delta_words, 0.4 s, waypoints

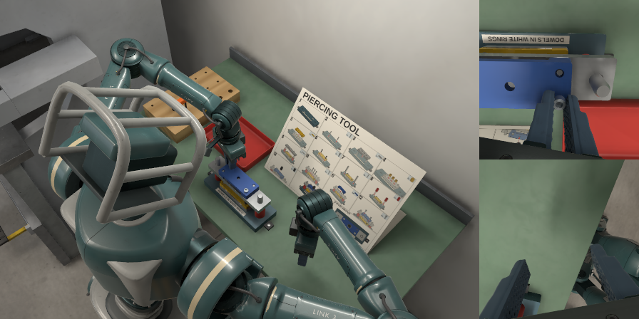R 143 1007 473, 1 100 0, -31 0 -95, 66. L -50 1031 762, 1 100 1, -50 0 86, 12. Base. Camera 1160, -2 80 60, 100 2 0

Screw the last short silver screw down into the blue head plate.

R right 0 L right 0 cw 50 close 12 B500500500
